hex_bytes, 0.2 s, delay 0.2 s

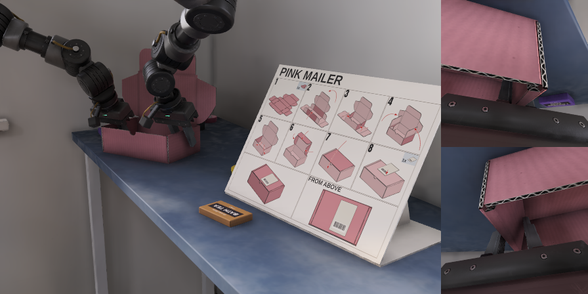R -97 364 1434, 26 87 42, -85 0 53, 31. L -279 385 1550, 26 87 41, -84 0 54, 9. Base. Camera 406, 0 26 97, 100 1 0

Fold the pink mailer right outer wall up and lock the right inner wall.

7FB8007FD800800800EED800800800800800800F618008007FD
